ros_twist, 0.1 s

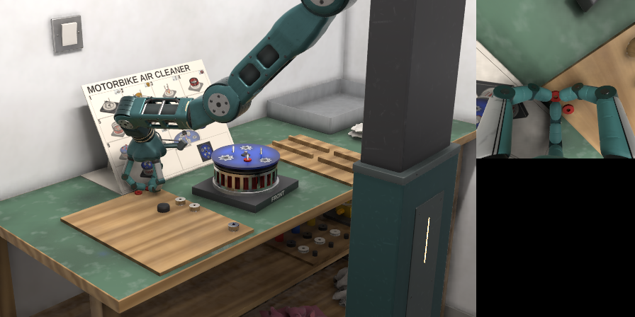R 565 78 807, 0 0 -100, -34 94 0, 14, tips 0 -16 135, 14 8 136, -13 7 136. Base. Camera -730 1197 1541, 62 -70 -36, -75 -66 0

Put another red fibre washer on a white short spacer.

twist: {linear: {x: -0.025, y: -0.027, z: 0.070}, angular: {x: 0.00, y: 0.00, z: 0.09}}
gripper: {position: 0.000}
thumb: {thumb_x: 0.000, thumb_y: 0.000, thumb_z: 0.000}
index: {index_x: 0.000, index_y: 0.000, index_z: 0.000}
middle: {middle_x: 0.000, middle_y: 0.000, middle_z: 0.000}
cmd_vel: {linear: {x: 0.000, y: 0.000}, angular: {z: 0.00}}
